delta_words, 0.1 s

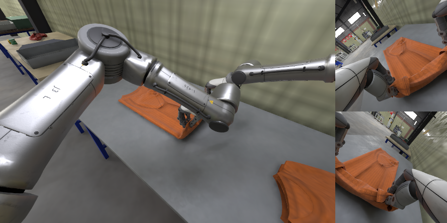R 223 446 575, -4 100 3, -77 -5 64, 1, tips 17 40 136, 25 55 136, 7 58 136, -12 53 132. L 90 445 416, -5 100 3, 77 6 -64, 3, tips 16 -34 135, 26 -52 135, 9 -54 136, -11 -52 132. Base. Head 0 42. Camera 1364, 0 67 74, 100 0 0

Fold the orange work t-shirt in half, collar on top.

R left 4 up 4 away 3 tipaway 0 close 1t506540480i494478489m499487493r500500499 L left 3 up 3 away 2 tipaway 0 close 3t506458481i493519491m496512493r500500500 B500500500
